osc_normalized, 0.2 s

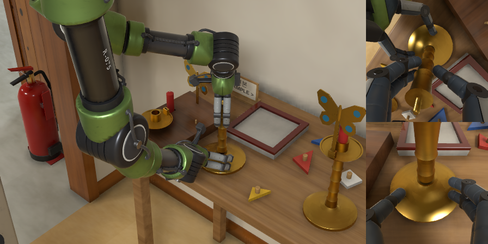R 535 -86 791, 83 1 -56, 8 -99 10, 65, tips 0 -42 145, 12 40 146, -12 40 147. L 566 -80 896, -7 -6 -100, 76 64 -9, 18, tips 0 17 144, 12 -17 146, -12 -18 146. Base. Camera -368 -902 1823, 55 58 -60, 71 -70 -2

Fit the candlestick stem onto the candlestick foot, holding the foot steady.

[0.000, 0.000, 0.000, 0.000, 0.000, 0.000, -0.12, 0.000, 0.000, 0.000, 0.000, 0.000, 0.000, 0.000, 0.005, -0.007, -0.003, -0.003, 0.048, 0.000, 0.000, 0.000, 0.60, 0.000, 0.037, 0.003, 0.000, -0.037, 0.002, 0.000, -0.034, 0.002, 0.000, 0.000, 0.000]
